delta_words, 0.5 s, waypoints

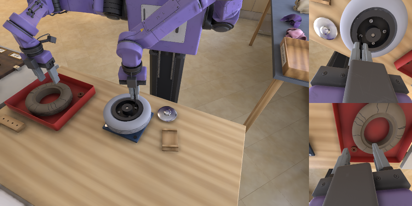R -429 466 563, 0 100 0, -98 0 21, 56. L -69 485 492, 0 100 0, -100 0 2, 8. Base. Camera 637, 1 73 68, 100 -2 0

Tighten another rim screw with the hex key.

R right 0 L left 2 near 2 ccw 35 close 8 B500500500
